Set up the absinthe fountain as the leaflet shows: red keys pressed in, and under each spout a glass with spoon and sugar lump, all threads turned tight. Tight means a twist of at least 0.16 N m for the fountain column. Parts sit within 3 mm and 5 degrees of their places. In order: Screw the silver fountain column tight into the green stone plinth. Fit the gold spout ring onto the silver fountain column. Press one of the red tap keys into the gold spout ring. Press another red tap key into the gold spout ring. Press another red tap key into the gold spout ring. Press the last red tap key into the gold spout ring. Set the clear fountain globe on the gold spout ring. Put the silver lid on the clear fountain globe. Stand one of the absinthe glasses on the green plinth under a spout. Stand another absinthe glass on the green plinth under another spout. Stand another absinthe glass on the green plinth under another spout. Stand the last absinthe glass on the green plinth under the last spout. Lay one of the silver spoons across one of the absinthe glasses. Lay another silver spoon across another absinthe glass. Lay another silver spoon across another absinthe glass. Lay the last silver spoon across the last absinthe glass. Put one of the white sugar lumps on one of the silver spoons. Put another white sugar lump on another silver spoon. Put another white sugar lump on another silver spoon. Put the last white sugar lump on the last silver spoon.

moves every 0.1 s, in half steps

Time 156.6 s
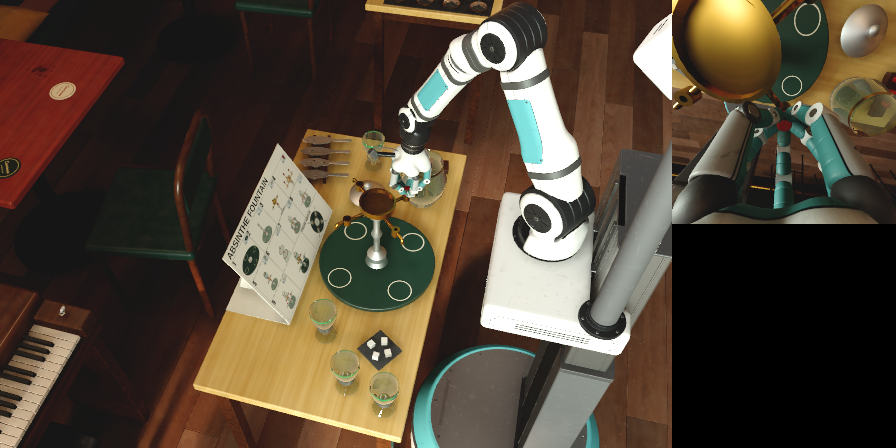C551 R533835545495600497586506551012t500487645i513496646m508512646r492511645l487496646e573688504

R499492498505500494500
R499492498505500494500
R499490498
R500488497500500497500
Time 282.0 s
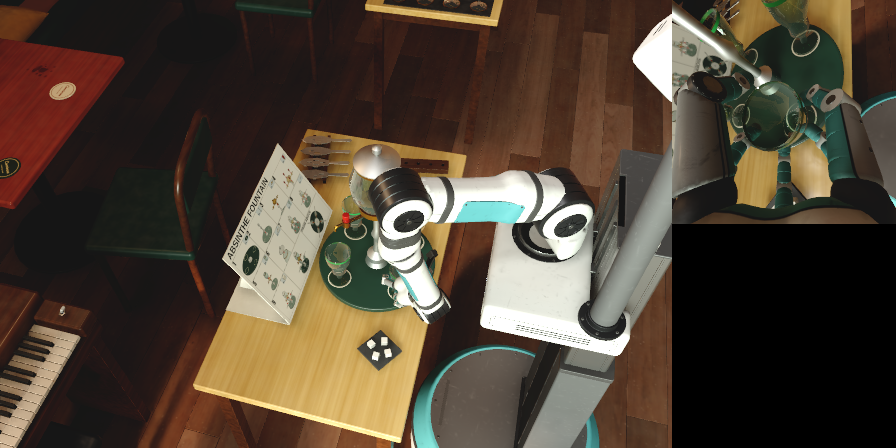C551 R530875501482565574516576437074t500435647i539489650m521529647r480529647l462489650e520735450

R495500524
hold
R500496500501502502500
hold
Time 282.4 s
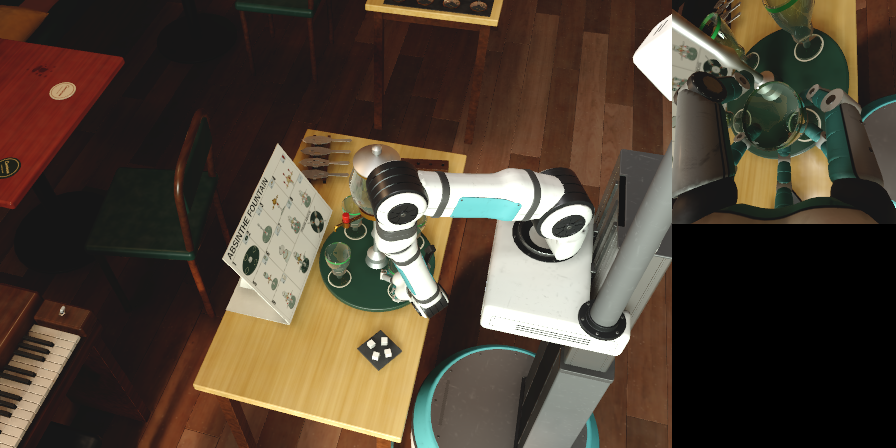C551 R529875504482564574516577438074t500435647i539489650m521529647r480529647l462489650e520735454

R501498502
hold
hold
R503498500
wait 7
R503504500
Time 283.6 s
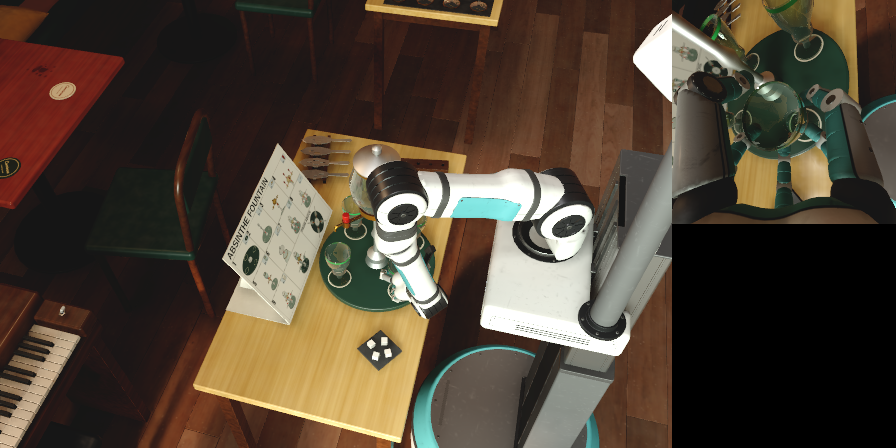C551 R529875504482564574515577438074t500435647i539489650m521529647r480529647l462489650e520735454

R503510500
R503508500
hold
Rm499499499
hold
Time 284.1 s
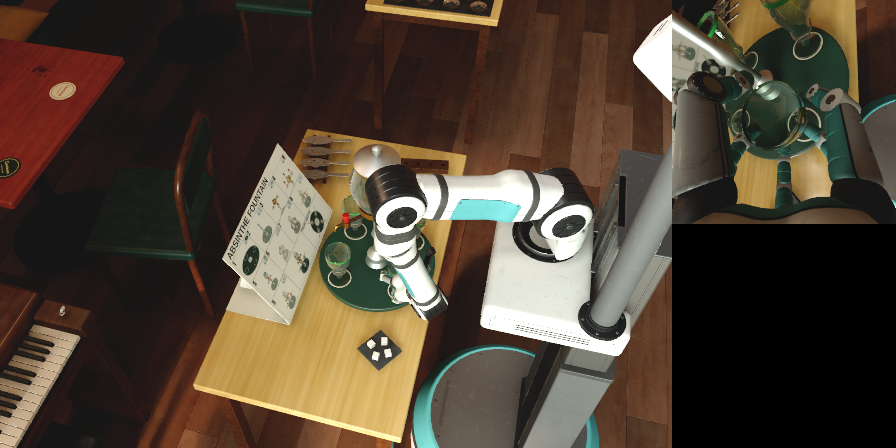C551 R529877504482564575515577438074t500435647i538488650m521528647r479529647l462488650e519737453

Ri509497501m504506500r495506500l491497501
Ri511496501m506508501r495507501l489496501
Ri512496501m506509502r495507501l488496501
Ri507497499m506508501r495508500l492497499
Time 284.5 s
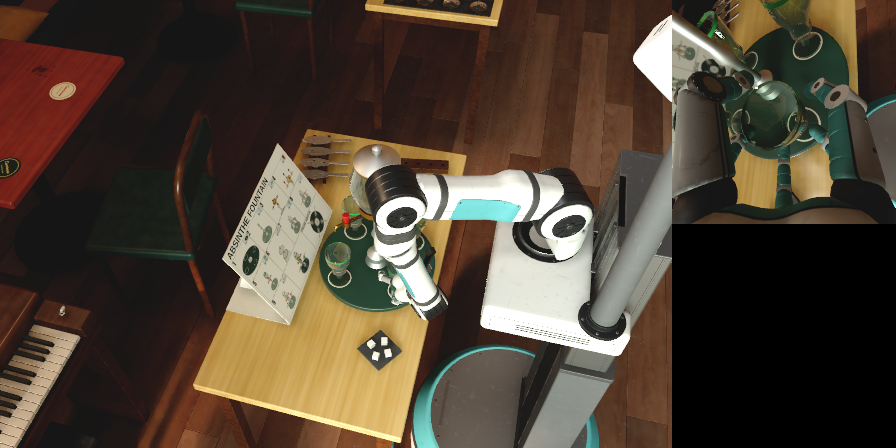C551 R529877504482564575515577438085t500435647i548485651m526536648r475535647l451485651e519737453

Ri505498498m505507500r495507500l495498498
Ri505498498m504506499r495507500l495498498
Ri505498498m504506499r494507500l495498498
Ri504498498m504506499r495506499l497498498
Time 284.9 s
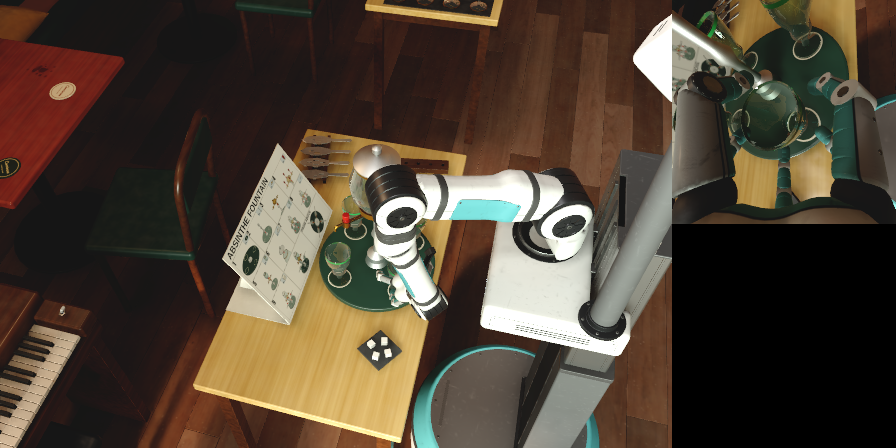C551 R529877504482564575515577438097t500435647i553483649m531543647r469543647l446483648e519737453

Ri502499498l499499498
hold
Ri500500499
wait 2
R505488484
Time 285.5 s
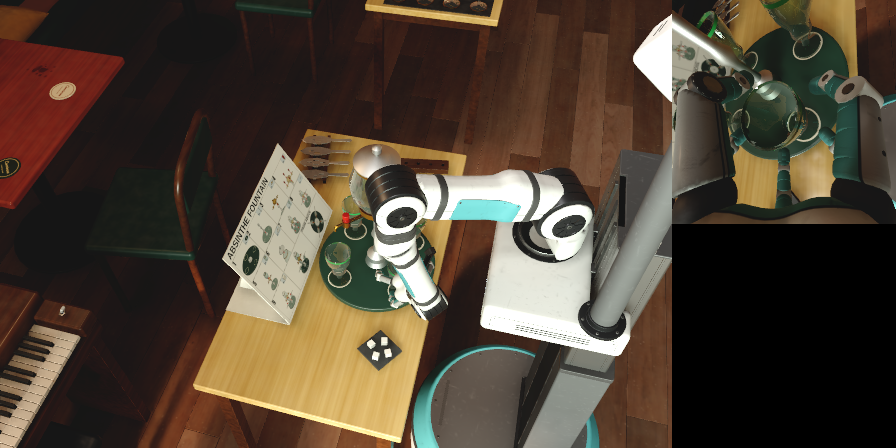C551 R529877504482564575515577438103t500435647i554482647m533546647r466546646l446482647e519737453

R508478464
R501466452499502498500
R489456450499504496500
R471448462498506494500
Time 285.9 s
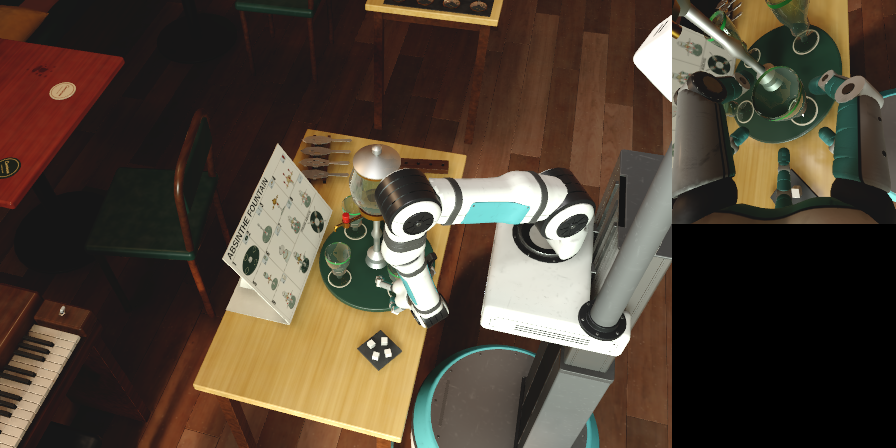C551 R528870494483565575516576437103t500435647i554482647m533546647r466546646l446482647e525729443

R450442478497508492500
R434438496495510491500
R422434507495512491500
R415430517494512492500
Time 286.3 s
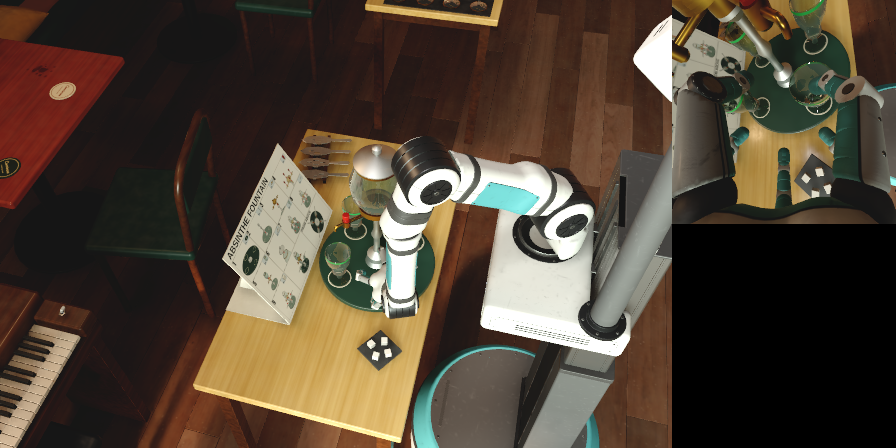C551 R514857492493568573516573434103t500435647i554482647m533546647r466546646l446482647e532713449

R414426526493512490500
R414426536490512490500
R414428543488512491500
R415432553485512491500
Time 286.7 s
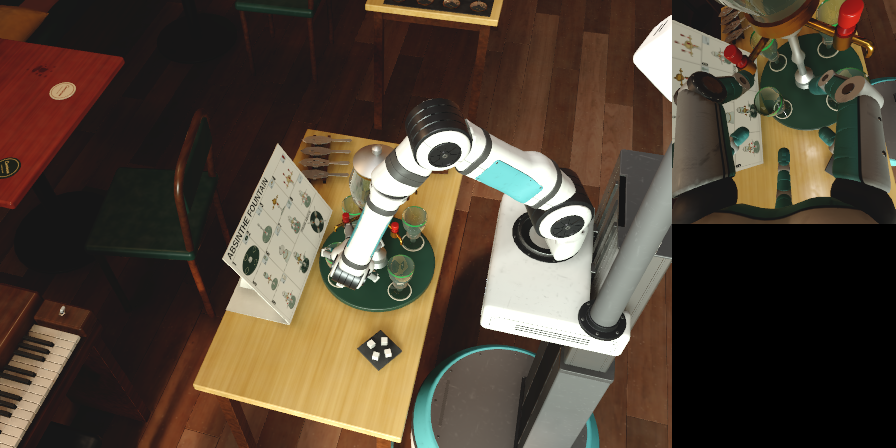C551 R495841498505573568514567427103t500435647i554482647m533546647r466546646l446482647e538704461

R418436563484514492500
R423446577481512495500
R429456588476512495500
R441468601475510497500
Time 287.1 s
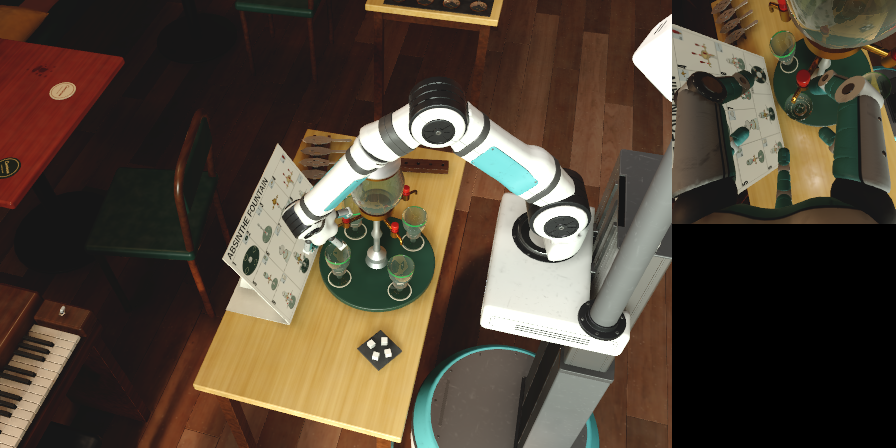C551 R477829514515582554509554416103t500435647i554482647m533546647r466546646l446482647e538703474

R454480611474508500500
R467492618475508504500
R480500621475506507500
R491504623473504508500
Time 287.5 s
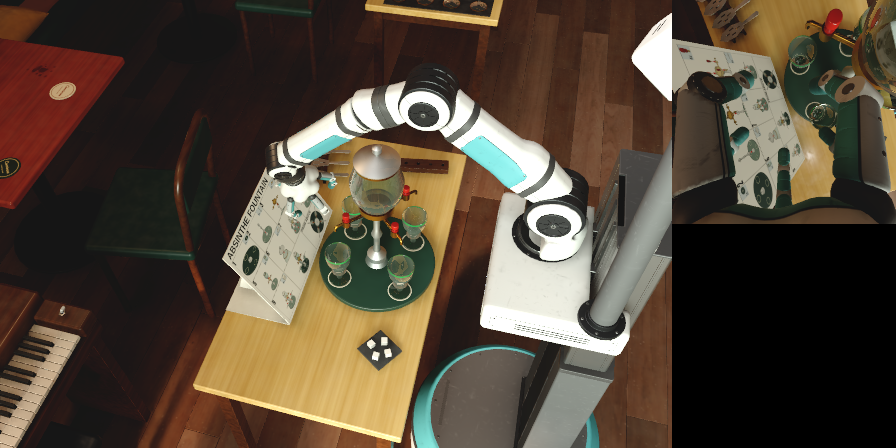C551 R469828539517592536502536407103t500435647i554482647m533546647r466546646l446482647e536709491

R499506624475504509500
R508508622477504513500
R515510622478504514500
R521510620479504516500
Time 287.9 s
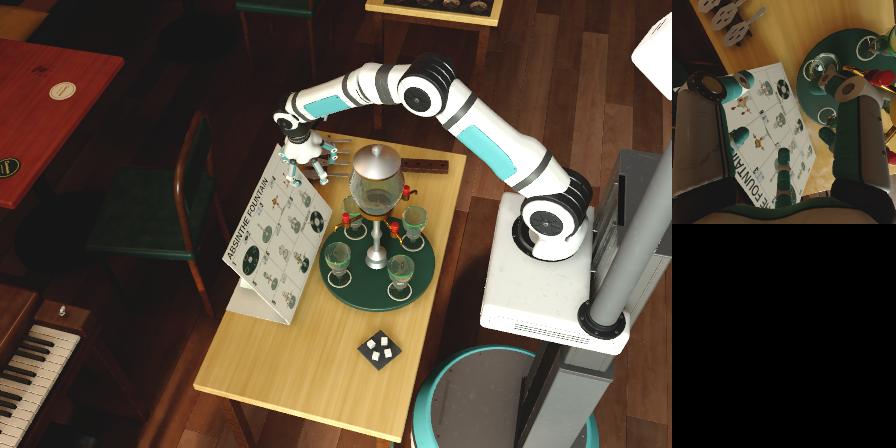C551 R470830566510598517497518402103t500435647i554482647m533546647r466546646l446482647e538717508

R525512617481504517500
R523510606483502518500
R519508591487502515500
R517506568491502512500
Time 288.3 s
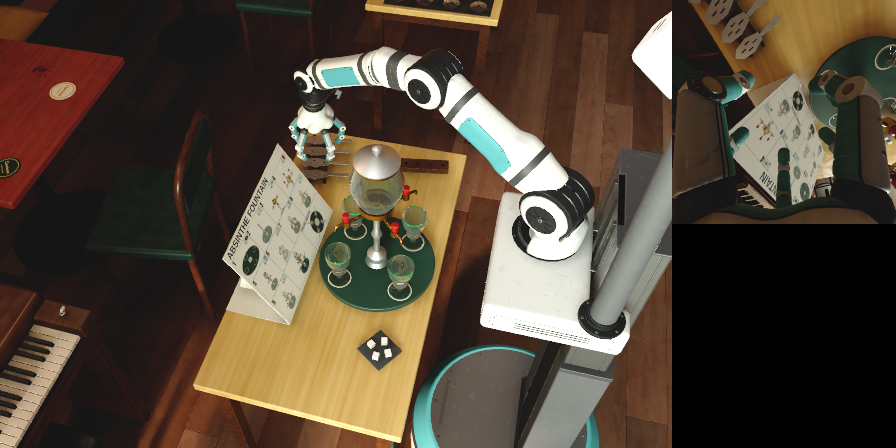C551 R474832589498600503493503400103t500435647i554482647m533546647r466546646l446482647e543727524

R513504546493502508500
R507500522
hold
hold
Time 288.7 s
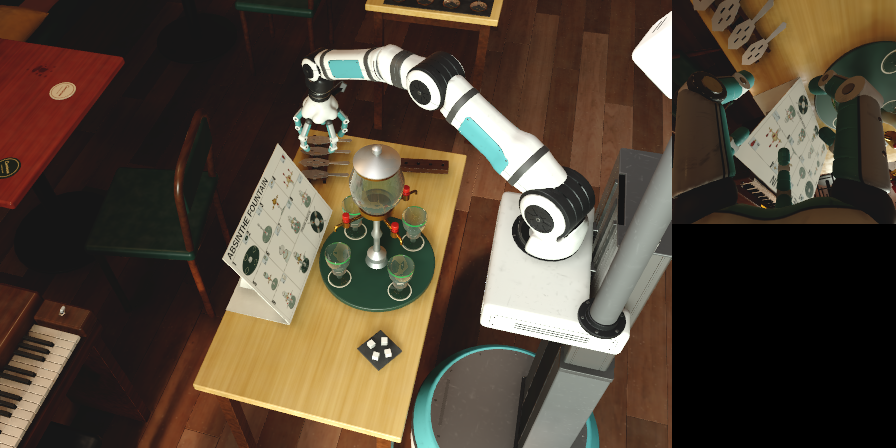C551 R475833596495600500493500400103t500435647i554482647m533546647r466546646l446482647e544732528

hold
hold
R502498496
R501498494
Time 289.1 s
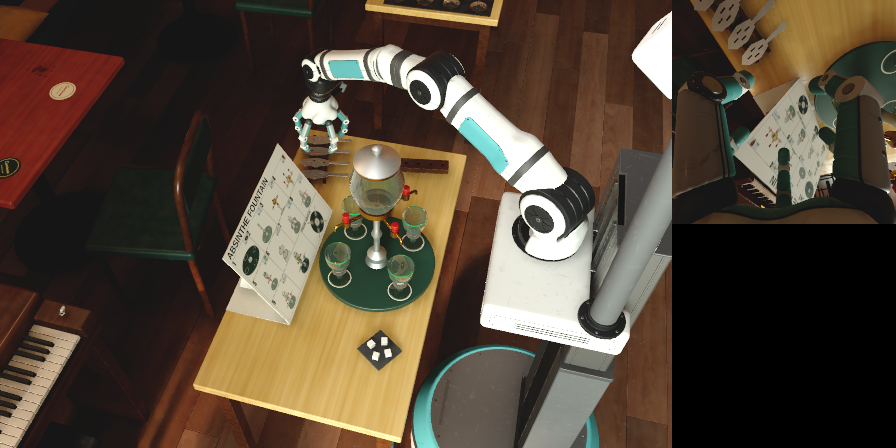C551 R475833595495600500493500400103t500435647i554482647m533546647r466546646l446482647e544731528

hold
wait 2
Rt500499500i503499500m501501500r499502501l497499500
Rt500492502i513496500m506508502r494508503l486496500
Rt500487502i538488496m513517502r488517502l462488496
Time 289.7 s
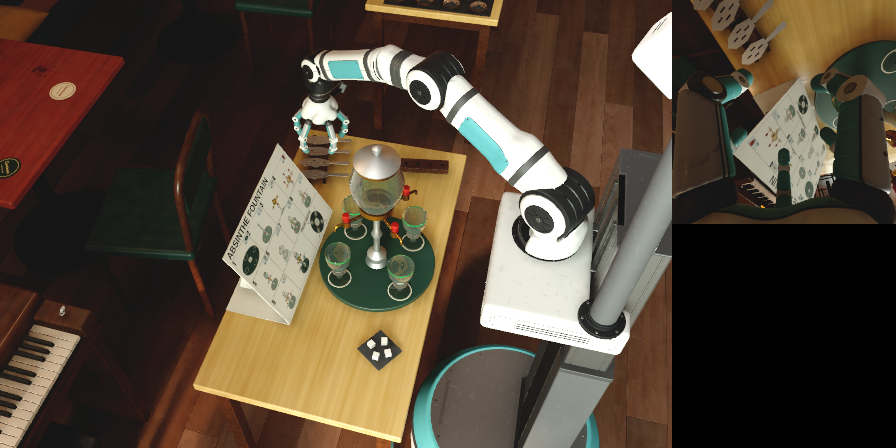C551 R475833595495600500493500400113t500431648i561480647m536550648r463551648l439480647e544731528

Rt500478500i549484488m516522500r484522500l451484488
Rt500484499i541487486m514519498r486519498l460487486
Rt500487498i521493488
Ri511496491l491497493
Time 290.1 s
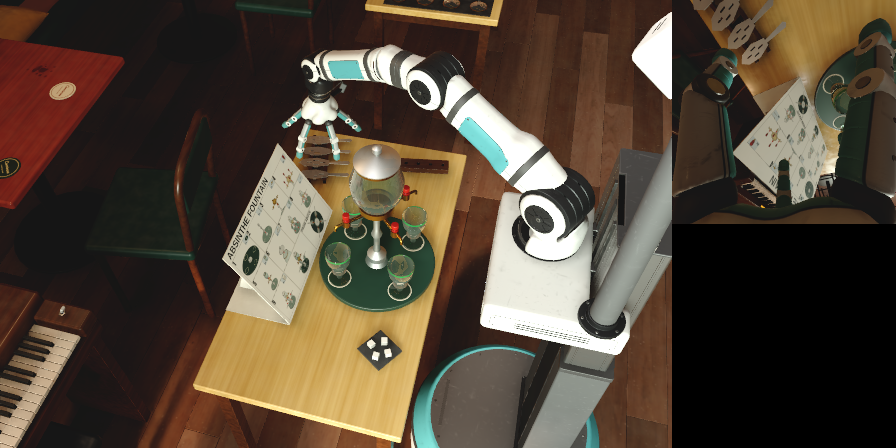C551 R475833595495600500493500400158t500411647i606466635m552571647r448572647l395466636e544731528

Rt500498499i507497493l494498495
Ri506498495m501501500
B500497500
Rl497499497 B502488500
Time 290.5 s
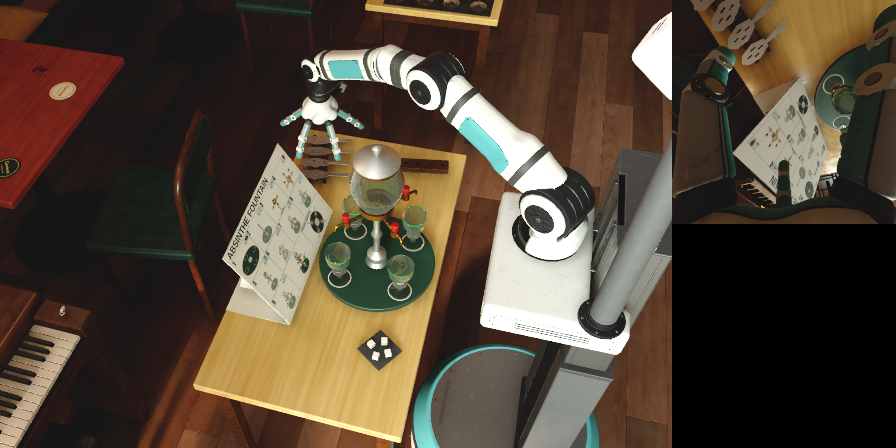C551 R475833596495600501493500400158t500410647i613463629m553573647r447572647l389464631e545731528

B504476500
B506464501
Rl497499497 B508453501
B509445501
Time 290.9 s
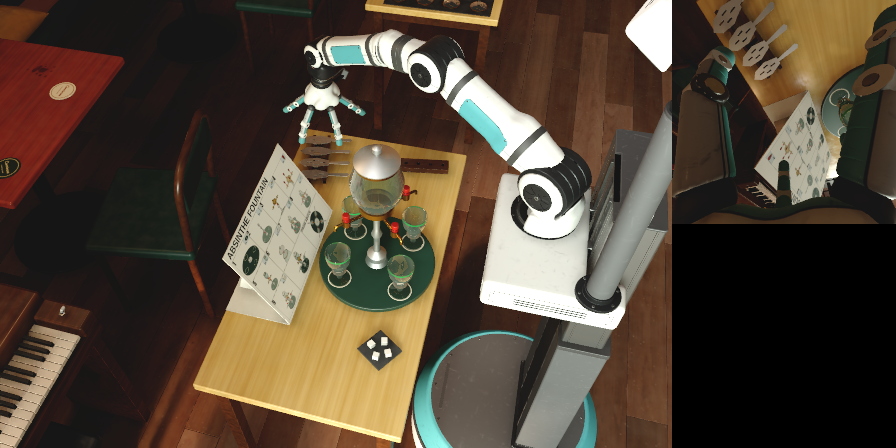C551 R476833610495600501493500400158t500410646i613463629m553573647r447572647l389464631e546732543

B510441501
B510439501
B510440500
B510443500
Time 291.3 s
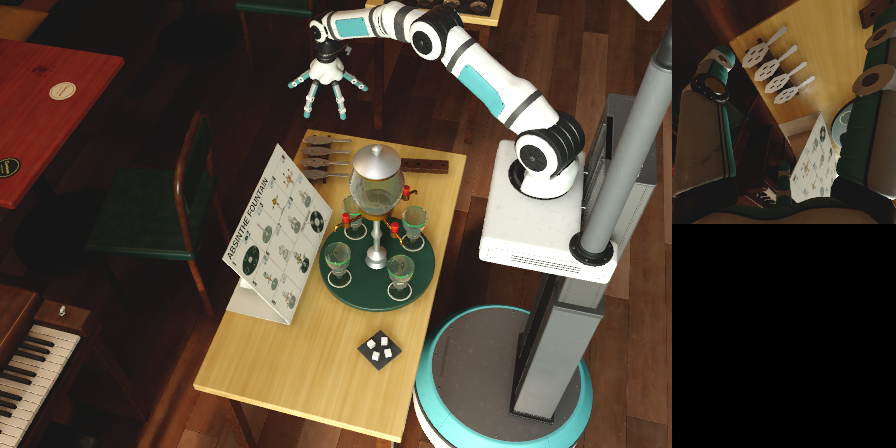C551 R480833640495600500493500400158t500410646i613463629m553573647r447572647l388464630e549731569

B509449501
B507457501
B505467501
B503478500
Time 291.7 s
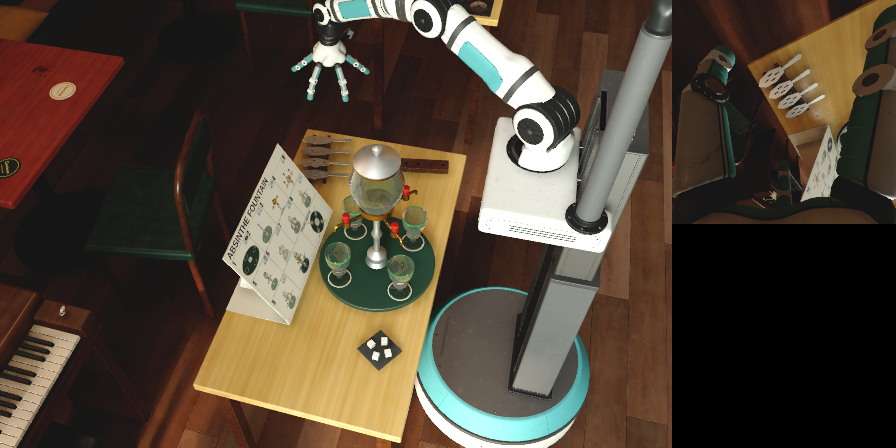C551 R481834656495600500493500400158t500410646i613463629m553573647r447572647l388464630e551731589

hold
hold
hold
hold
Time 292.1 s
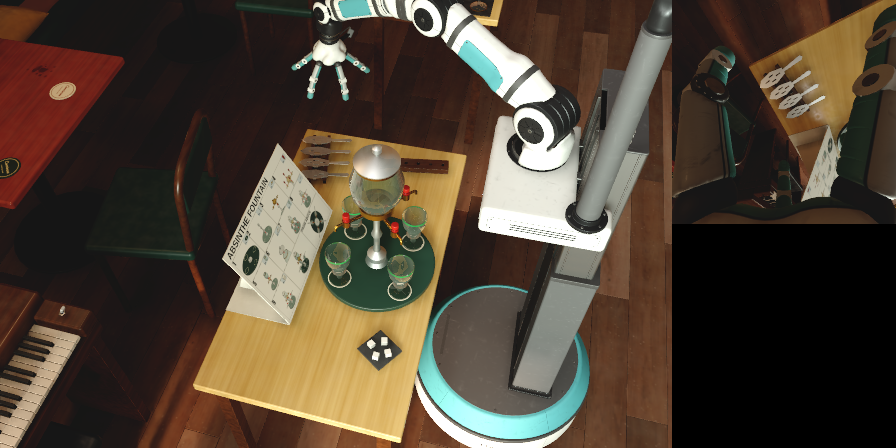C551 R481833657495600501493500400158t500410646i613463629m553573647r447572647l388464630e551731591

hold
hold
hold
hold
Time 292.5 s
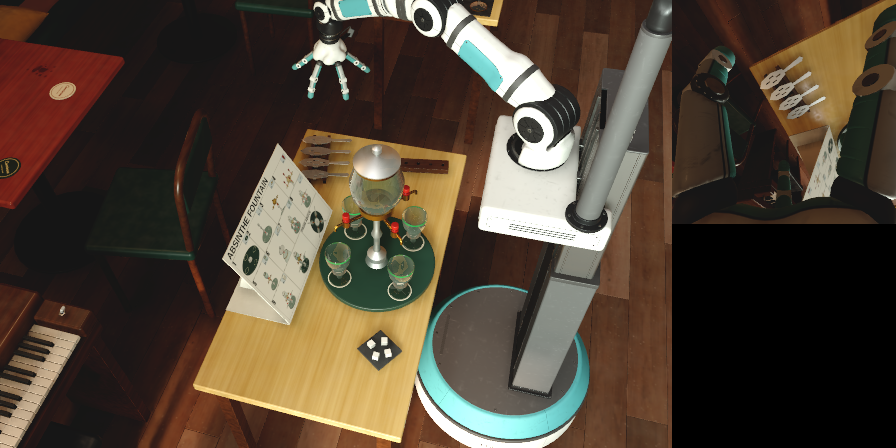C551 R482833658495600500493500400158t500410646i613463629m553573647r447572647l388464630e551731591

hold
R502500499
R502512499e498518501
R503530498e498534501
R503544498e498546501
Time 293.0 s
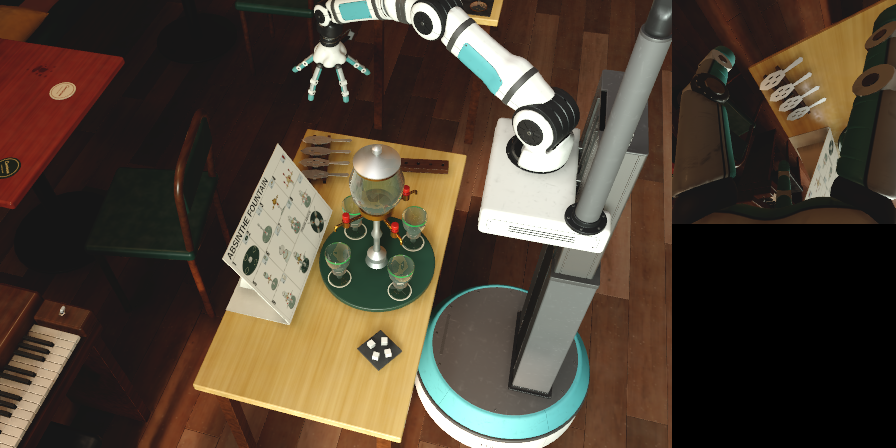C551 R482837658495600500493500400158t500410646i613463629m553573647r447572647l388464630e551735591

R502548499e498550501
R502546499e498548501
R502538499e498544501
R500534497e500542500
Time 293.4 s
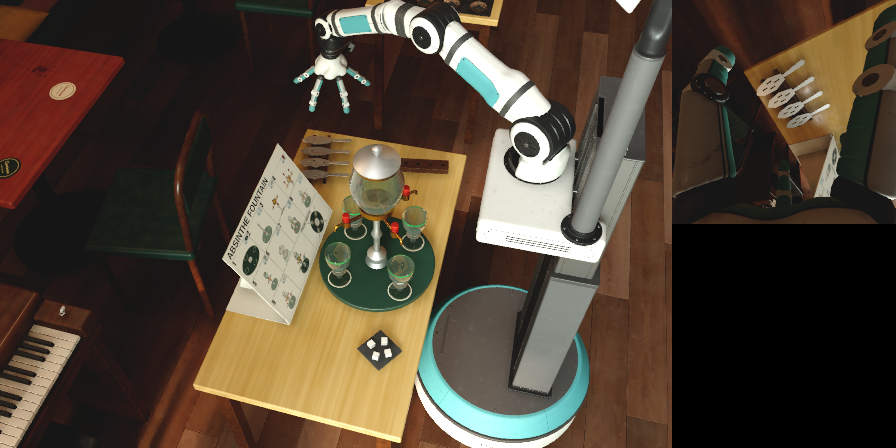C551 R482848658495600500493500400158t500410646i613463629m553573647r447572647l388464630e551745591

R502534496e500542500
R503526498e502538499
R502512499
R502500499
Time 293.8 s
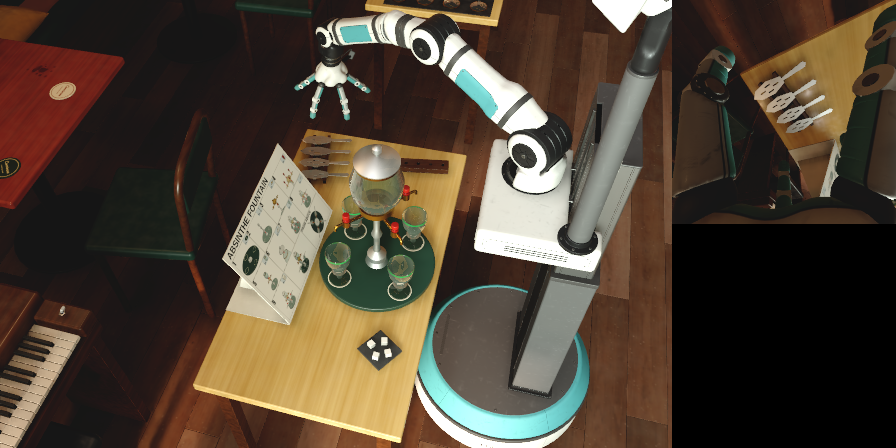C551 R482854658495600500493500400158t500410646i613463629m553573647r447572647l388464630e551752591

hold
hold
hold
R503522498t500502500m499499500r501499500l499500499
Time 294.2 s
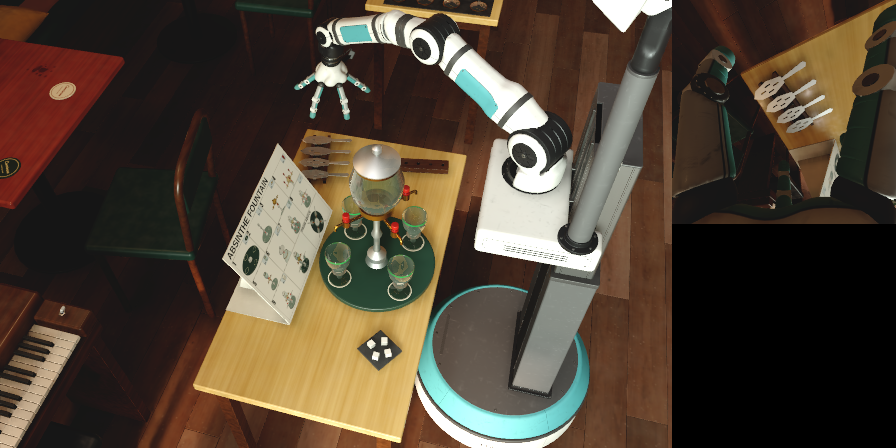C551 R482853658495600500493500400158t500410646i613463629m553573647r447572647l388464630e551752591

R502550496t500505500m497496500r503496500
R504580495t500509500m495493500r505494500
R502598496t500510500m494492499r506492499
R502606496t500510500m494492499r506492499l498499498
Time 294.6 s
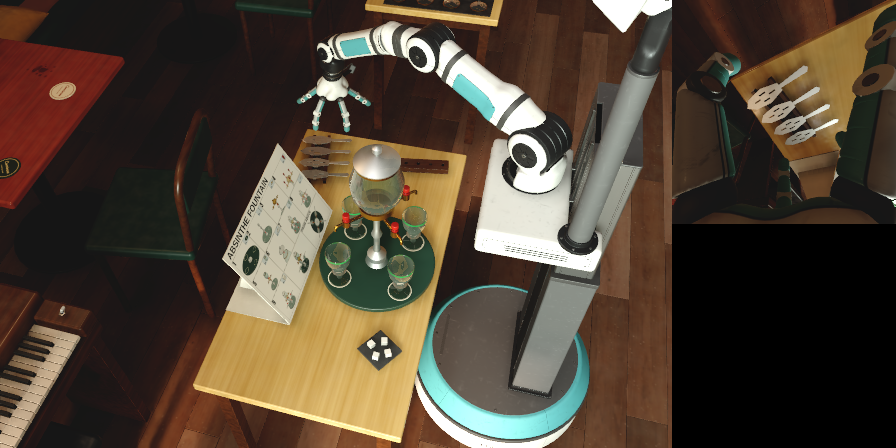C551 R482870658495600500493500400147t500419647i613463629m548566647r452566647l389464631e549761593

R502598496t500508500m494492499r506492499
R502576496t500506500m494492500r506492500
R500550497t500505500m493491500r506491500
R500524497t500506500m493491500r507491500
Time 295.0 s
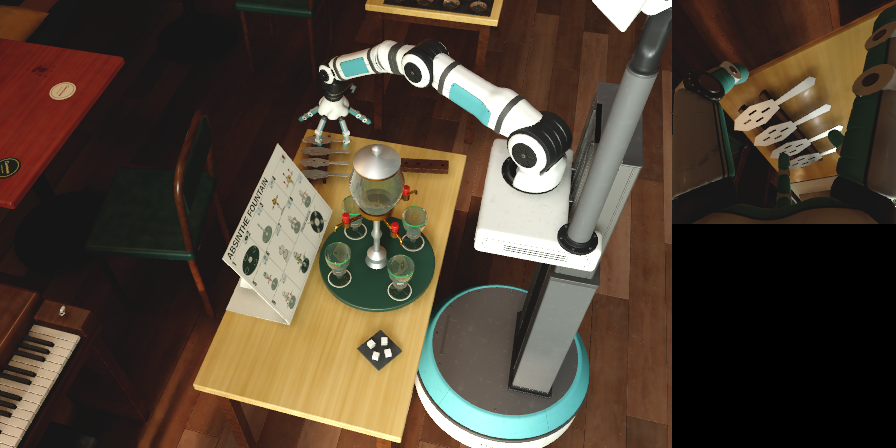C551 R482888657495600500493500400125t500428647i613463629m541556646r459556647l388464630e547773595

Rt500507500m493490500r507490500
Rt500508500m493490500r507490500
Rt500508500m493490500r507490500
R502498499t500508500m493490500r507490500
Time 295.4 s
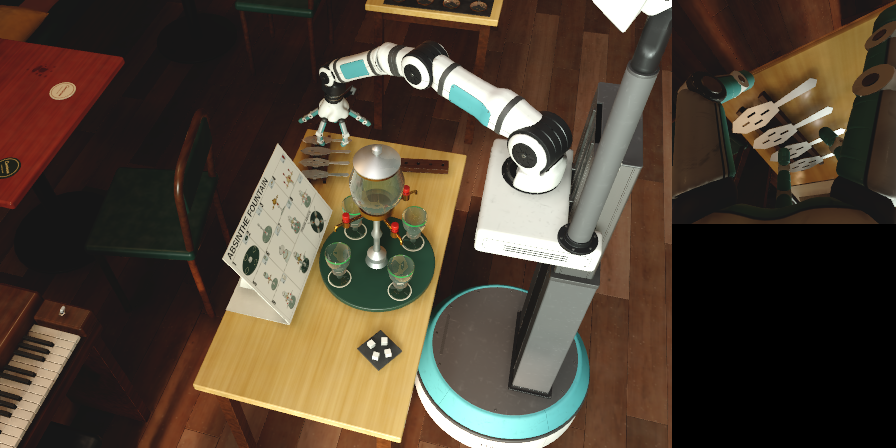C551 R482889657495600500493500400100t500437647i613463629m533545646r467545647l388464630e547774595

Rt500508500m493490500r507490500
Rt500508500m493490496r507490496
Rt500509500m493490492r507490492
Rt500510500m493491489r507491489
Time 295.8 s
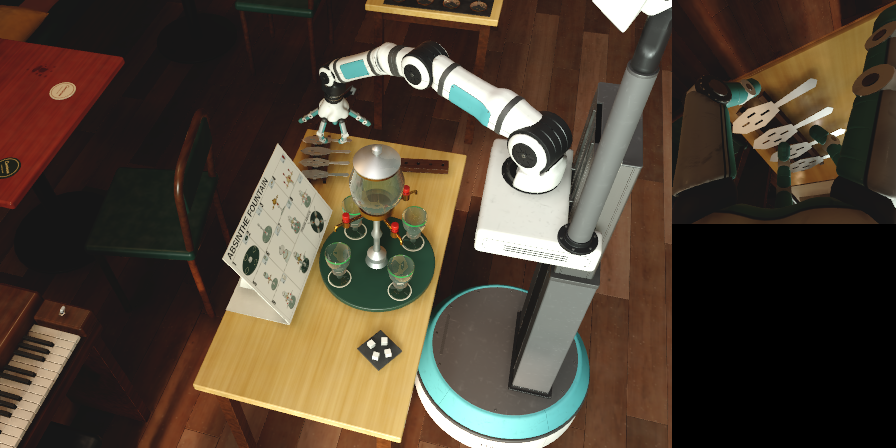C551 R482889657495600500493500400078t500445647i613463629m525535645r475535645l388464630e547774595

Rt500511499m494492490r506492490
Rt500511495m494492493r506492493
Rt500511490m494492496r506491496
Rt500511488m494492499r506492499
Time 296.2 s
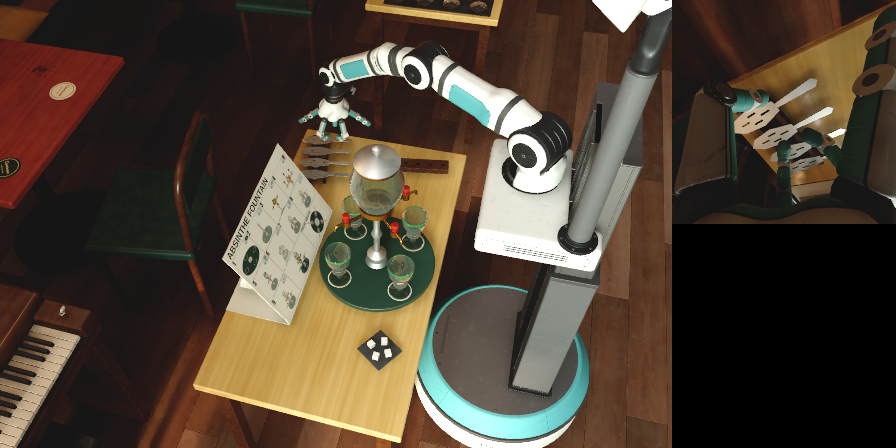C551 R482889657495600500493500400048t500460642i613463629m517523633r483523633l388464630e547774595

Rt500511490m497495499r503495499
Rt500511495m498497500r502497500
Rt500509498
Rt500507500
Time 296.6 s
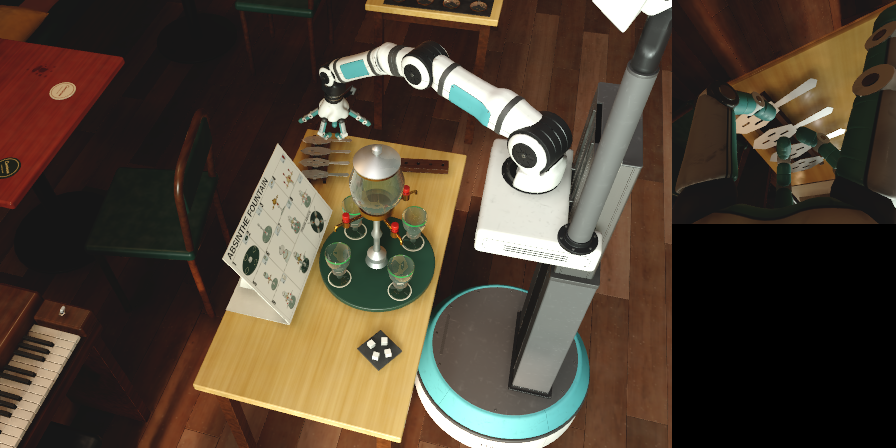C551 R482889657495600500493500400033t500472633i613463629m514518633r487518633l388464630e547774595

Rt500498501
Rt500503500
hold
R507504502
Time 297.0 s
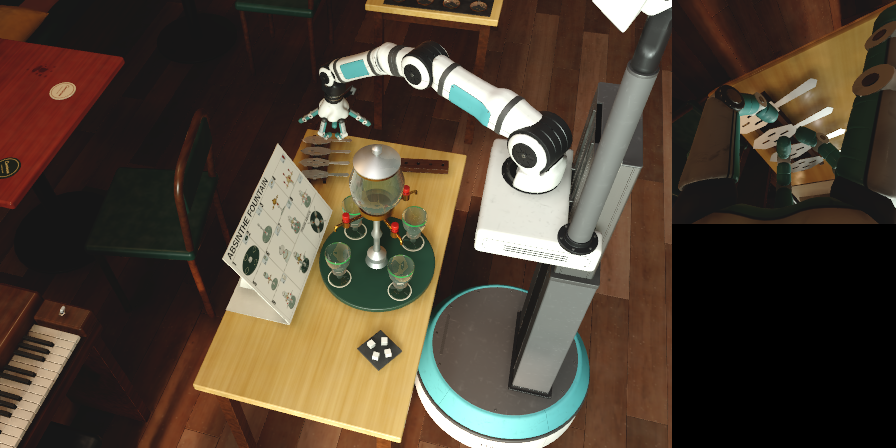C551 R482889657495600500493500400029t500477633i613463629m513518633r487518633l388464630e547774595

R519518508
R523532510
R519540505
R512542499
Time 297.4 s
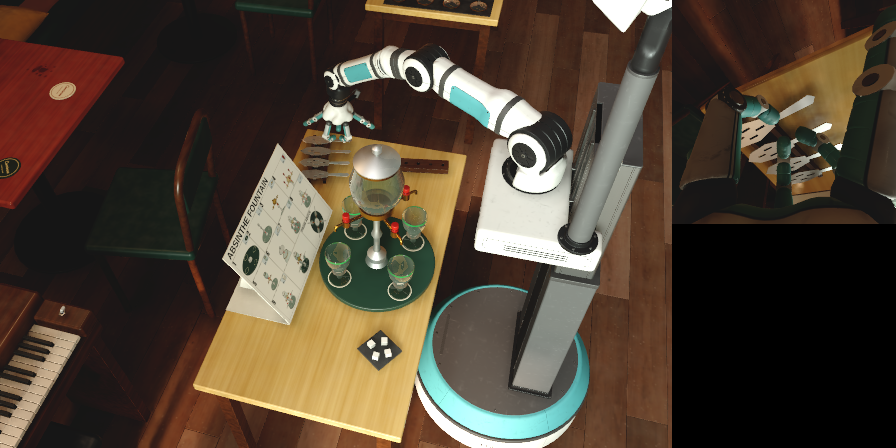C551 R485895659495600500493500400028t500478633i613463629m513518633r487518633l388463630e548778597

R506536498
R503524498
R502508499
hold
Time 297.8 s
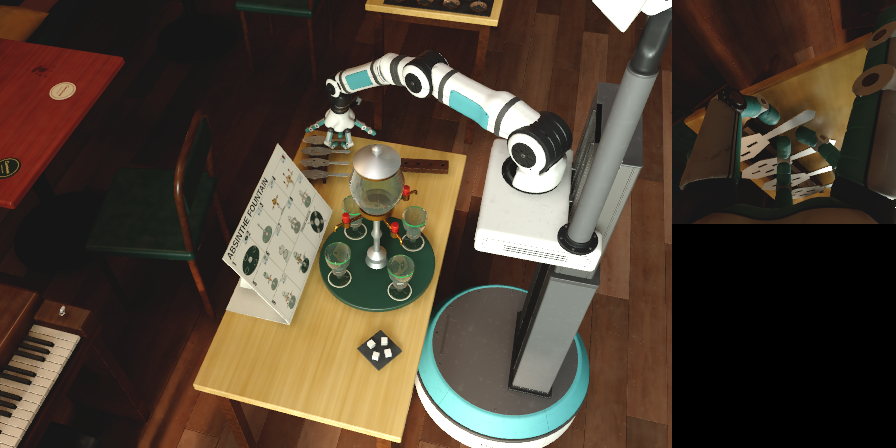C551 R486901659495600500493500400028t500478633i613463629m513518633r487518633l388463630e548783597

hold
hold
Rt500504500m498497500r502497500
Rt500505500m497496500r503496500
Rt500505500m497496500r503496500
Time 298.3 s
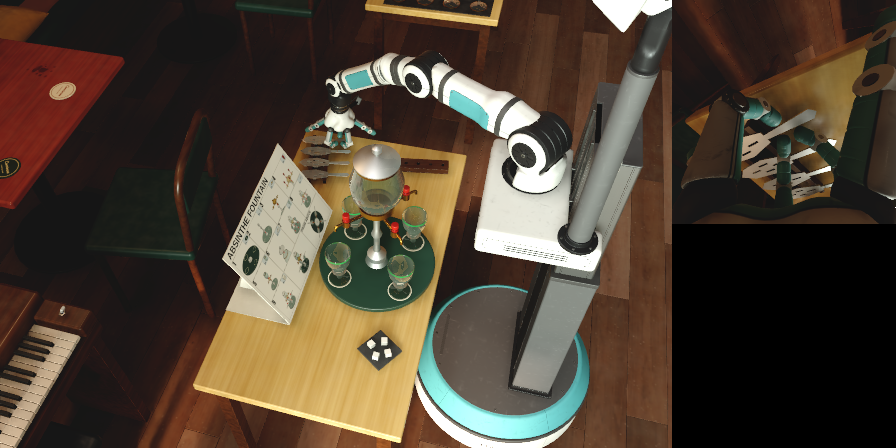C551 R486901659495600500493500400021t500482633i613463629m511515633r489515633l388463630e548783597

Rt500505500m497496500r503496500
Rt500505500m497496500r503496500
Rt500505500m497496500r503496500
Rt500505500m497496500r503496500
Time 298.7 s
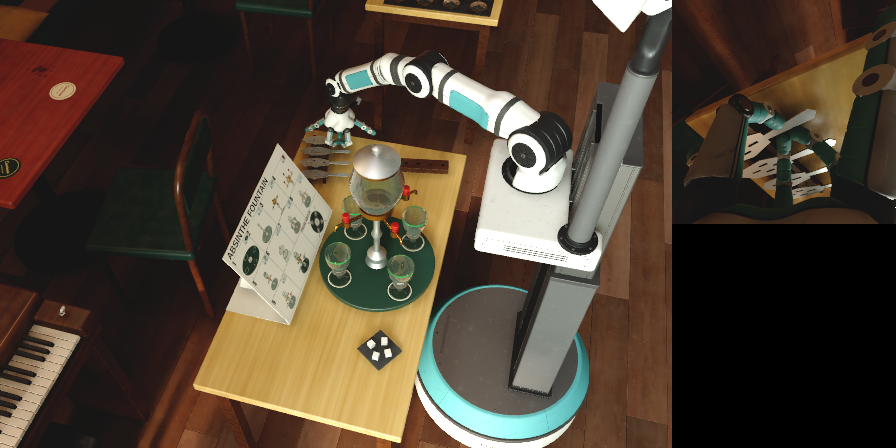C551 R486901659495600500493500400011t500487633i613463629m508511633r492511633l388463630e548783597

Rt500501500m499499500r503496500
Rt500501499m499499499r501499499
Rt500503497i499500501m498498497r501498497l501500501
Rt500504497i496501503m498497497r501498497l503501503
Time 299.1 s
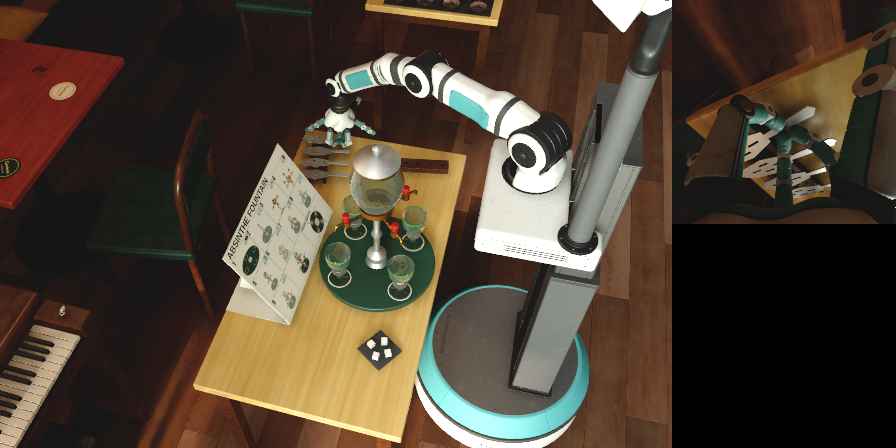C551 R486901659495600500493500400008t500488633i612463629m507511633r493510633l388464630e548783597

Ri495502505l505502504
Ri495502505r502497498l505502504
Ri494502505l504501503
Ri497501503l506502504
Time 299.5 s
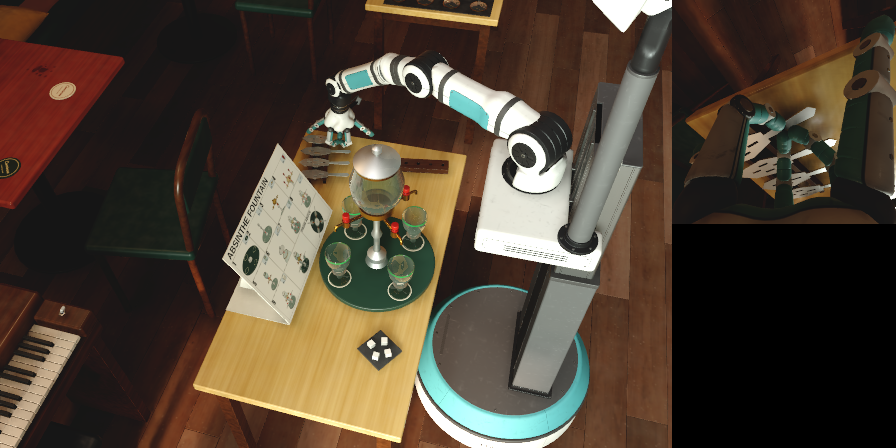C551 R486901659495600500493500400008t500489632i607465634m507511633r493510633l393465634e548783597

Rl506502505
hold
Rl498499498
Rl498499498
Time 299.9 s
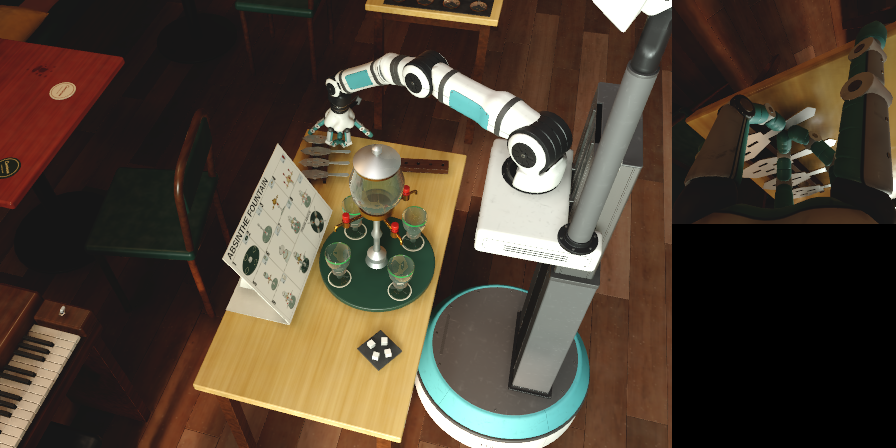C551 R486901659495600500493500400008t500489632i604466637m507511633r493510633l398467638e548783597

Rl498499498
Rl498500498
Rl498500498
hold
Rl497499497
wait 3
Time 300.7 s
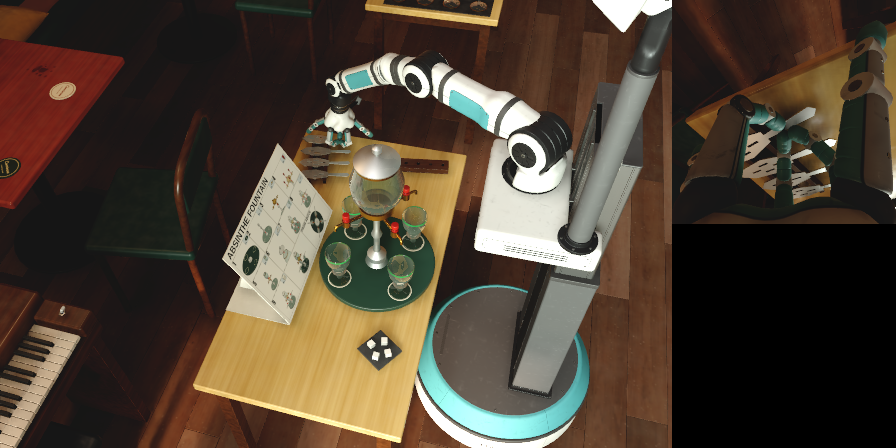C551 R486901659495600500493500400008t500489632i604466637m507511633r493510633l393466633e548783597

R502478496498504501500
R501458492498510501500
R500452487501520502500
R499460483502528499500
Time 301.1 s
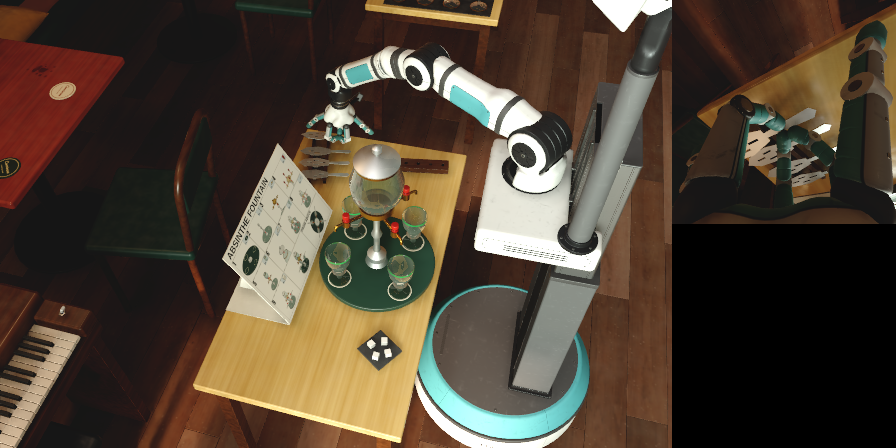C551 R486894658494600501485500401008t500489633i604466637m507510632r493509633l393465633e548775596

R498468481500532500500
R500478480500536500500
R500482477500540500500
R499482476500544500500
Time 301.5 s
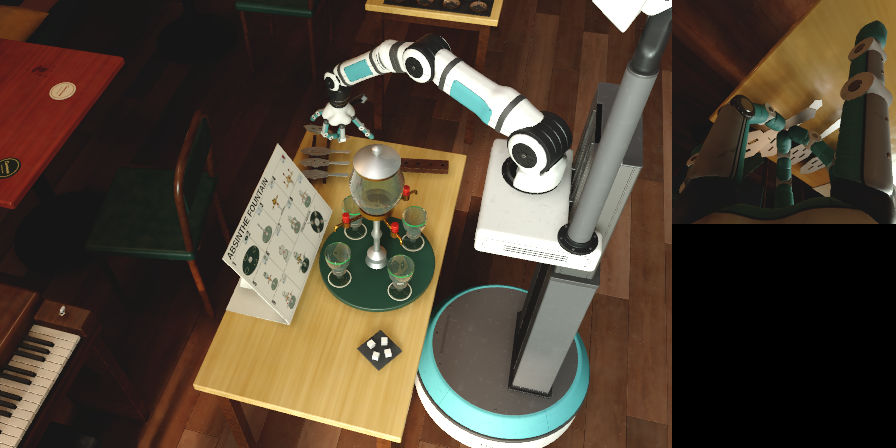C551 R485889654495600502458500409008t500489633i604466637m507510632r493509633l393465633e548767594

R499484473500548500500
R498484471500550500500
R499484468500552500500
R499482468500554500500
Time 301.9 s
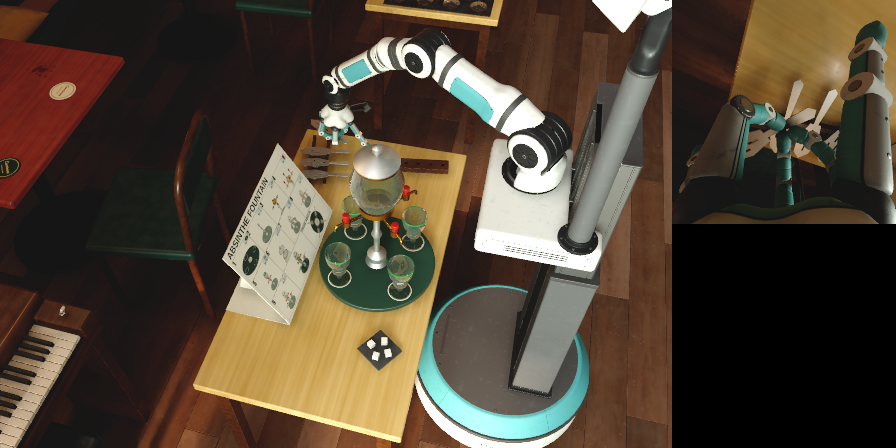C551 R485887648496600504431500428008t500489633i604466637m507510632r493509633l393465633e547761591

R500482467500556500500
R500484467500556500500
R500484467500558500500
R500484467500558500500
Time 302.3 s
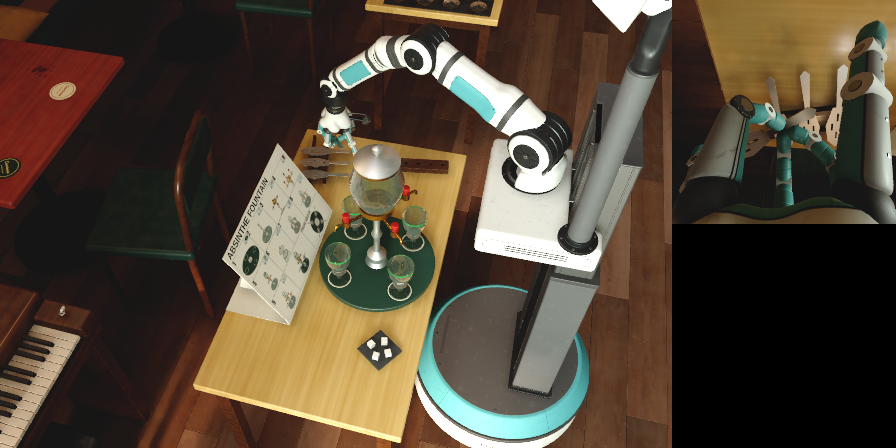C551 R485883640498600505405500468008t500489633i604466637m507510632r493509633l393465633e545755587

R500484467500556500500
R500484467500556500500
R500484467500558500500
R502484466500558500500
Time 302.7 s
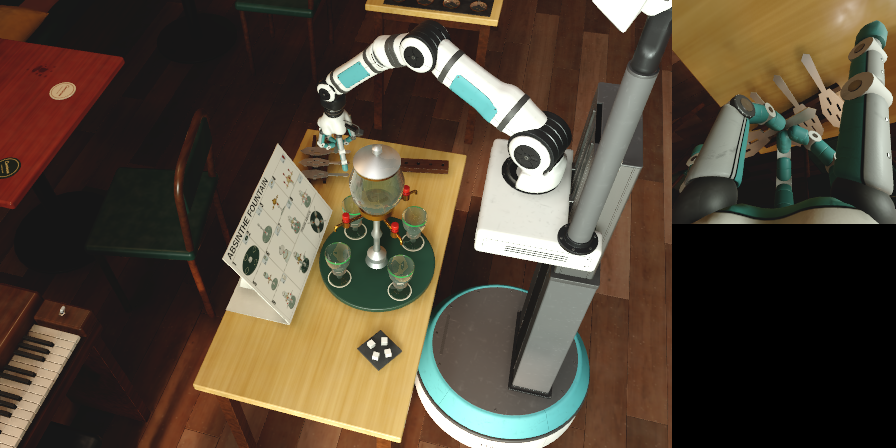C551 R484880633501600506401500511008t500489633i604466637m507510632r493509633l393465633e545750583

R502484466500556500500
R501484464500556500500
R501484464500558500500
R500484467500558500500
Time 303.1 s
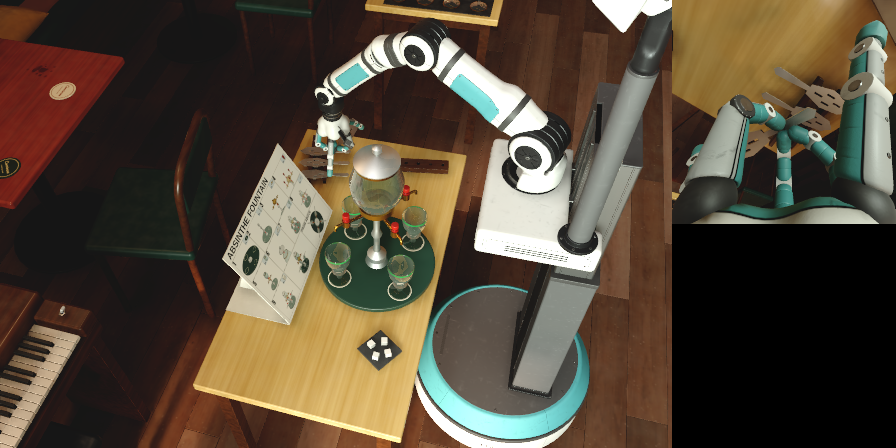C551 R484877626503600505415500553008t500489633i604466637m507510632r493509633l393465633e544746579

R502484466498558501500
R502484466498556501500
R502484463500556500500
R499484463500558500500
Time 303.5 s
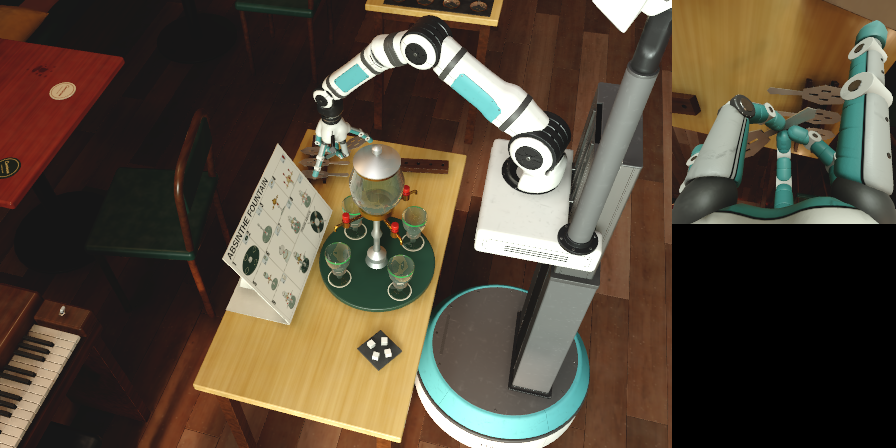C551 R484874618504600503445500584007t500489633i604466637m507510632r493509633l393465633e544742575

R502484463499558498500
R502484463499556498500
R501484462500556500500
R501484462500558500500
